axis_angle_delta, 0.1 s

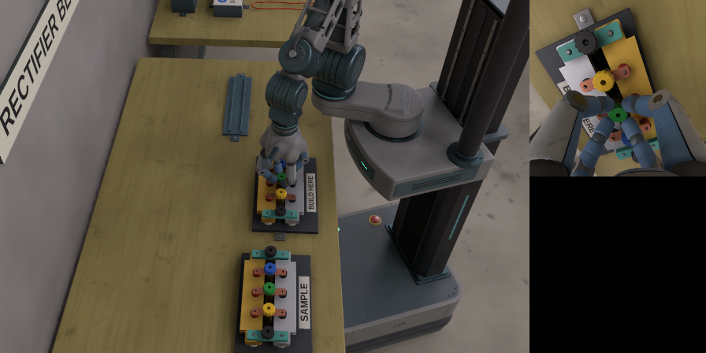R 395 90 73, 0 0 -100, 7 -100 1, 22, tips 0 -20 158, 21 0 158, 0 21 157, -20 0 157. Base. Camera 718 978 1122, -20 -64 -75, -96 29 1

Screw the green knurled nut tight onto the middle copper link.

position: 0.0 0.0 0.3; rotation: 0.00 0.00 1.00 2.5; gripper: 2.4; thumb: 0.0 -0.2 0.0; index: 0.2 0.0 0.0; middle: 0.0 0.2 0.0; ring: -0.2 0.0 0.0
base: 0.0 0.0 0.0
